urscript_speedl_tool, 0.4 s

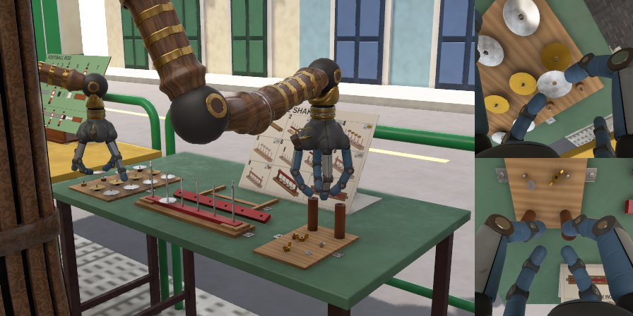R 201 407 1291, 0 100 0, -4 0 100, 39, tips 0 -30 179, 29 0 179, 0 29 179, -29 0 179. L -465 467 1714, -3 100 -5, -58 -6 -81, 42, tips 0 33 162, 122 0 175, 0 -28 162, -121 0 174. Base. Camera 520, 0 24 97, 100 2 0

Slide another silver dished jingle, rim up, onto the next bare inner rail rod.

speedl(in_tool([-0.001, 0.000, 0.001, 0.00, 0.00, 0.00]), a=5) # right
rq_move(203) # right
set_thumb([0.000, 0.000, 0.000]) # right
set_index([0.000, 0.000, 0.000]) # right
set_middle([0.000, 0.000, 0.000]) # right
set_ring([0.000, 0.000, 0.000]) # right
speedl(in_tool([0.228, 0.017, -0.094, 0.05, -0.02, 0.53]), a=5) # left
rq_move(220) # left
set_thumb([0.000, 0.000, 0.000]) # left
set_index([0.000, 0.000, 0.000]) # left
set_middle([0.000, 0.000, 0.000]) # left
set_ring([0.000, 0.000, 0.000]) # left
set_base([0.000, 0.000, 0.000])
